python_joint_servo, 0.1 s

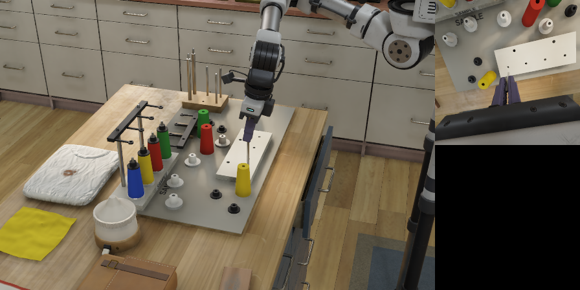R joints 19 106 -93 121 -87 81 100, 586 280 137, 17 1 -99, 4 -100 0, 5. Torso joints 622. Base. Camera 234 1516 897, 28 -80 -52, -95 -33 -1
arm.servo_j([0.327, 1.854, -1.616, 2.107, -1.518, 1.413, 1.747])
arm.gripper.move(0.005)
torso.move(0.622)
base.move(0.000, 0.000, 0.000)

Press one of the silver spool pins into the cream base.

arm.servo_j([0.325, 1.854, -1.617, 2.101, -1.516, 1.416, 1.745])
arm.gripper.move(0.000)
